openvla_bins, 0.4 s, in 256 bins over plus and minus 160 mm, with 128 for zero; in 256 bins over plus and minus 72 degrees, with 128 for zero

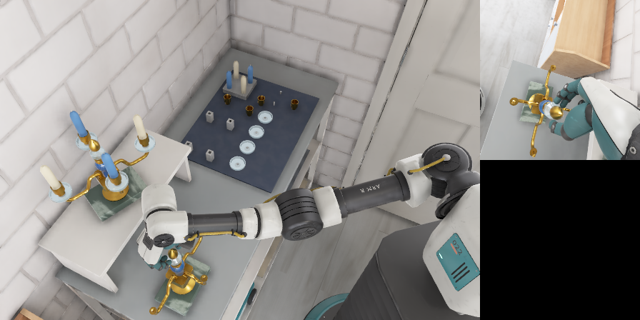R -176 240 1079, 30 30 91, -66 75 -3, 31, tips 15 24 124, 24 70 125, 7 70 125, -10 40 66, -22 40 59. Base. Camera 1272, -1 -58 -82

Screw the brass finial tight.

128 129 128 128 103 94 83 128 128 128 128 128 128 128 128 128 128 128 128 129 127 129 128 128 128
